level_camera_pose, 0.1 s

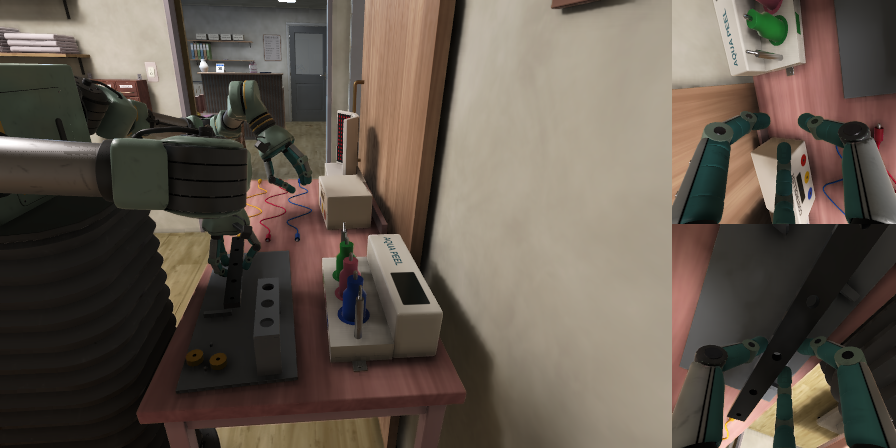R -225 410 667, 0 100 0, -98 0 -20, 37, tips 0 -29 146, 21 13 146, -22 13 146. L -86 274 847, 55 82 -17, -79 44 -42, 38, tips 0 27 146, 23 -13 147, -23 -13 147. Base. Camera 475, 1 42 91, 100 -2 0
R444603417500600500402500480037t500500500i500500500m500500500 L478569462555582483421544458038t500500500i500500500m500500500 B500500500

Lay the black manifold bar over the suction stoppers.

R452589415500600500402500483022t500505498i499495499m501497499 L478569462555582483421544458037i499500500
